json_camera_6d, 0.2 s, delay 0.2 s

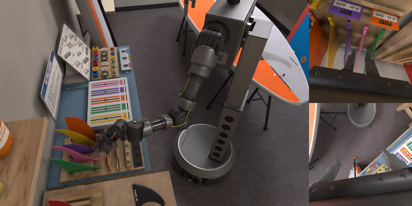R 208 -553 1335, 1 69 73, -46 65 -60, 110. L -302 242 1150, -66 59 46, 17 72 -67, 26. Base. Camera 1105, -1 -68 -73
{"right": {"position": [0.208, -0.553, 1.335], "rotation": [0.887, 0.328, -0.324, -0.461, 0.650, -0.604], "gripper": 0.110}, "left": {"position": [-0.302, 0.242, 1.150], "rotation": [0.732, 0.369, 0.573, 0.167, 0.719, -0.675], "gripper": 0.026}, "base": [0.000, 0.000, 0.000]}

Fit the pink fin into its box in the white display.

{"right": {"position": [0.208, -0.553, 1.335], "rotation": [0.887, 0.328, -0.324, -0.461, 0.650, -0.604], "gripper": 0.110}, "left": {"position": [-0.308, 0.246, 1.153], "rotation": [0.730, 0.370, 0.575, 0.168, 0.718, -0.675], "gripper": 0.025}, "base": [0.000, 0.000, 0.000]}
